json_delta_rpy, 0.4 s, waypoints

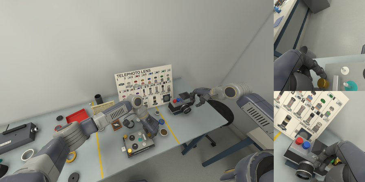R 484 -398 191, 0 0 -100, 99 17 0, 21, tips 14 29 124, 23 64 125, 7 65 125, -10 40 66, -21 39 60. L 375 -111 73, 0 0 -100, 68 74 0, 5, tips 8 -31 126, 24 -58 127, 6 -45 71, -10 -42 63, -21 -40 57. Base. Camera 114 -11 702, 70 -8 -71, -11 -99 0

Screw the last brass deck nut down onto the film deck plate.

{"right": {"position": {"x": 0.2, "y": -0.5, "z": -0.3}, "thumb": {"thumb_x": 0.1, "thumb_y": 0.1, "thumb_z": 0.0}, "index": {"index_x": 0.0, "index_y": 0.4, "index_z": 0.6}, "middle": {"middle_x": 0.0, "middle_y": -0.2, "middle_z": -0.1}, "ring": {"ring_x": -0.1, "ring_y": 0.4, "ring_z": -0.5}, "little": {"little_x": -0.2, "little_y": 0.8, "little_z": -0.6}}, "left": {"position": {"x": 0.0, "y": -0.7, "z": -0.5}, "grip": 0.03, "thumb": {"thumb_x": -8.5, "thumb_y": -0.6, "thumb_z": -0.9}, "index": {"index_x": 6.8, "index_y": 0.3, "index_z": -1.1}, "middle": {"middle_x": -0.1, "middle_y": 0.0, "middle_z": -0.8}, "ring": {"ring_x": 0.0, "ring_y": 0.0, "ring_z": -0.1}, "little": {"little_x": -0.1, "little_y": 0.0, "little_z": -0.3}}, "base": {"forward": 0.1, "left": 0.0, "turn_left": 0.0}}
